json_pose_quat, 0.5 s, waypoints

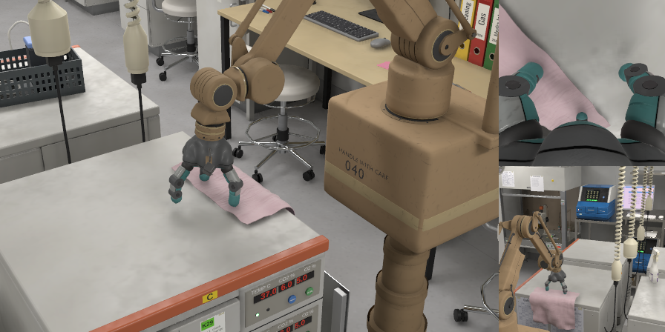R 627 -8 1187, 13 0 -99, 49 -87 6, 113, tips 0 -67 120, 56 33 120, -60 35 119. Camera 1254 1091 1957, -48 -72 -49, -83 56 0
{"arm": {"position": [0.627, -0.008, 1.187], "rotation": [0.015, 0.965, 0.253, 0.063], "gripper": 0.113, "thumb": [0.000, -0.067, 0.120], "index": [0.056, 0.033, 0.120], "middle": [-0.060, 0.035, 0.119]}}

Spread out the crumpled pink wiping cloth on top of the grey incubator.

{"arm": {"position": [0.716, -0.007, 1.184], "rotation": [0.012, 0.964, 0.254, 0.071], "gripper": 0.111, "thumb": [0.000, -0.066, 0.121], "index": [0.056, 0.032, 0.120], "middle": [-0.057, 0.033, 0.120]}}
